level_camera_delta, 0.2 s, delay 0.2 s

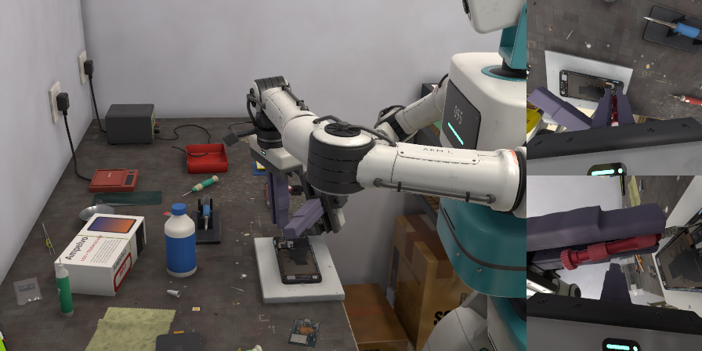R 59 531 955, -46 1 -89, 31 94 -15, 0. L 40 570 1072, 9 100 4, -44 0 90, 11. Base. Camera 646, 0 41 91, 100 -1 0

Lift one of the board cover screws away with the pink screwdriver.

R500500500 L500501500500500500489 B500500500
